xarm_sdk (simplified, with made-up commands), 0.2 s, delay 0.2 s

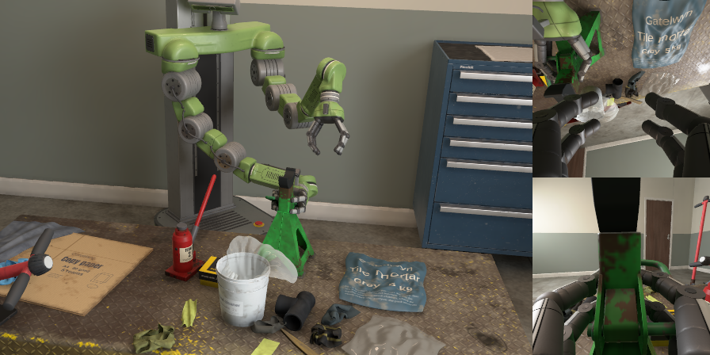R 667 -170 207, 55 -82 16, -83 -55 1, 29, tips 18 -23 146, 18 22 146, -18 22 145, -18 -23 146. L 712 -46 379, 39 -36 -85, 82 55 15, 52, tips 19 34 146, 18 -34 146, -18 -33 146, -18 34 146. Camera 1984 -1276 1008, -73 57 -38, 61 79 2
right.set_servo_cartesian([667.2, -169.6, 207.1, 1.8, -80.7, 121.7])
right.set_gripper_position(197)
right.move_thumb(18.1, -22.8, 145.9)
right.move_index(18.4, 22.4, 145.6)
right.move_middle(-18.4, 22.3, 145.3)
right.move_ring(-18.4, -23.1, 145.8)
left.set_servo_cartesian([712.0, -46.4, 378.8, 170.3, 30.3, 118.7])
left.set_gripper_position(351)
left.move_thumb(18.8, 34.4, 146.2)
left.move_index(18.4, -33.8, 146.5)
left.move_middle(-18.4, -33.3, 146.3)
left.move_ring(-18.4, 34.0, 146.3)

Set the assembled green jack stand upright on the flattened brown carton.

right.set_servo_cartesian([667.2, -169.0, 261.1, -1.3, -80.0, 124.8])
right.set_gripper_position(99)
right.move_thumb(18.4, 4.6, 133.2)
right.move_index(18.4, -14.8, 126.3)
right.move_middle(-18.4, -13.6, 127.0)
right.move_ring(-18.4, 14.4, 126.6)
left.set_servo_cartesian([710.6, -46.3, 380.7, 170.3, 30.7, 118.7])
left.set_gripper_position(354)
left.move_index(18.4, -33.9, 146.4)
left.move_middle(-18.4, -33.3, 146.2)
left.move_ring(-18.4, 34.4, 146.3)
